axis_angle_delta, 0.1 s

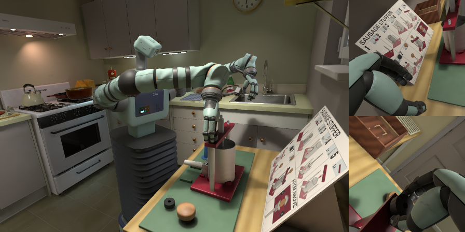R 635 -122 220, 0 1 -100, 43 -90 -1, 29, tips 12 18 104, 18 60 105, 4 59 105. L 508 302 261, -15 -31 -94, -91 42 0, 39, tips 13 -13 104, 18 -65 106, 4 -65 105. Base. Camera 976 -551 448, -74 61 -28, 65 76 -6

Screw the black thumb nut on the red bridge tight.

right position: 0.0 0.0 0.1; rotation: -0.12 -0.02 -0.99 4.5; gripper: 1.4; thumb: 0.3 1.2 -0.2; index: -0.1 -0.7 -0.1; middle: 0.0 -0.2 -0.1
left position: 0.0 0.0 0.0; gripper: 4.0; thumb: 0.0 0.0 0.0; index: 0.0 -0.1 0.0; middle: 0.0 -0.1 0.0
base: 0.0 0.0 0.0
